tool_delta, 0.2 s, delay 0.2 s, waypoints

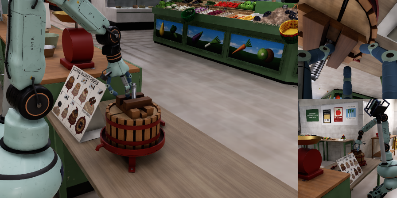R -91 421 1149, 24 96 14, -48 -2 88, 56, tips 0 -36 147, 31 18 147, -32 18 147. Base. Camera 701, 2 37 93, 100 -4 0

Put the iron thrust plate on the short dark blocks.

R470558468488492527499t500500500i500500500m501499500 B500500500
